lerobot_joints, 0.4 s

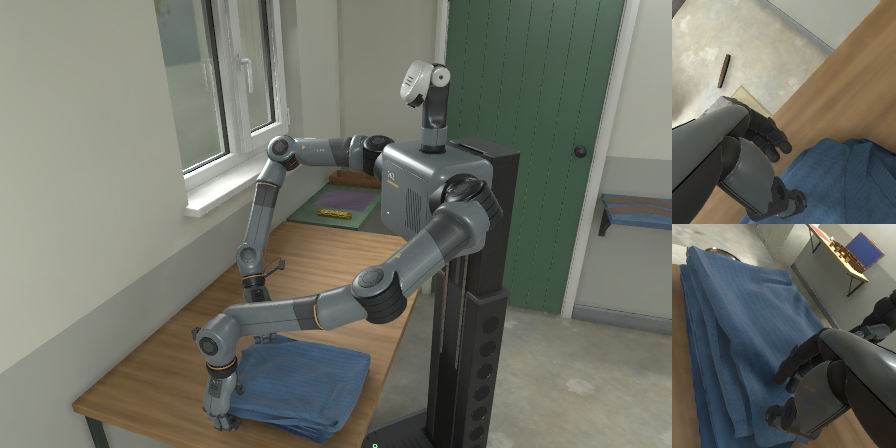R joints 81 56 -122 92 -17 22 83, 497 -93 92, -2 -1 -100, 11 99 -1, 25, tips 17 26 124, 25 67 125, 6 67 125, -14 68 121. L joints 63 29 -75 59 74 -72 82, 637 105 71, -46 -35 -82, -64 -51 58, 45, tips 17 -16 124, 26 -77 125, 6 -78 125, -15 -78 121. Torso joints 756. Base. Camera 709 962 895, -34 -85 -41, -92 39 -3
{"right_j1.pos": 81.3, "right_j2.pos": 56.1, "right_j3.pos": -122.2, "right_j4.pos": 92.0, "right_j5.pos": -16.5, "right_j6.pos": 22.1, "right_j7.pos": 83.0, "right_grip.pos": 26, "right_thumb_x.pos": 17.1, "right_thumb_y.pos": 25.8, "right_thumb_z.pos": 123.6, "right_index_x.pos": 25.3, "right_index_y.pos": 67.0, "right_index_z.pos": 124.5, "right_middle_x.pos": 5.6, "right_middle_y.pos": 67.1, "right_middle_z.pos": 124.7, "right_ring_x.pos": -14.4, "right_ring_y.pos": 67.6, "right_ring_z.pos": 121.0, "left_j1.pos": 63.2, "left_j2.pos": 28.9, "left_j3.pos": -75.2, "left_j4.pos": 59.0, "left_j5.pos": 73.8, "left_j6.pos": -72.1, "left_j7.pos": 81.6, "left_grip.pos": 47, "left_thumb_x.pos": 17.3, "left_thumb_y.pos": -15.7, "left_thumb_z.pos": 124.1, "left_index_x.pos": 26.3, "left_index_y.pos": -77.3, "left_index_z.pos": 124.9, "left_middle_x.pos": 5.6, "left_middle_y.pos": -77.5, "left_middle_z.pos": 124.8, "left_ring_x.pos": -15.3, "left_ring_y.pos": -77.8, "left_ring_z.pos": 121.5, "t1.pos": 756.1, "forward.pos": 0.0, "left.pos": 0.0, "turn_left.pos": 0.0}

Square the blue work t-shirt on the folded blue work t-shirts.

{"right_j1.pos": 80.6, "right_j2.pos": 55.7, "right_j3.pos": -121.9, "right_j4.pos": 91.5, "right_j5.pos": -16.4, "right_j6.pos": 22.0, "right_j7.pos": 82.6, "right_grip.pos": 26, "right_thumb_x.pos": 17.2, "right_thumb_y.pos": 25.7, "right_thumb_z.pos": 123.6, "right_index_x.pos": 25.3, "right_index_y.pos": 67.2, "right_index_z.pos": 124.6, "right_middle_x.pos": 5.6, "right_middle_y.pos": 67.0, "right_middle_z.pos": 124.7, "right_ring_x.pos": -14.9, "right_ring_y.pos": 67.5, "right_ring_z.pos": 121.1, "left_j1.pos": 63.0, "left_j2.pos": 28.6, "left_j3.pos": -75.3, "left_j4.pos": 58.5, "left_j5.pos": 73.6, "left_j6.pos": -71.7, "left_j7.pos": 81.5, "left_grip.pos": 47, "left_thumb_x.pos": 17.2, "left_thumb_y.pos": -15.9, "left_thumb_z.pos": 124.1, "left_index_x.pos": 26.5, "left_index_y.pos": -77.1, "left_index_z.pos": 125.0, "left_middle_x.pos": 5.6, "left_middle_y.pos": -77.8, "left_middle_z.pos": 125.0, "left_ring_x.pos": -15.7, "left_ring_y.pos": -77.6, "left_ring_z.pos": 121.4, "t1.pos": 756.1, "forward.pos": 0.1, "left.pos": 0.0, "turn_left.pos": 0.0}
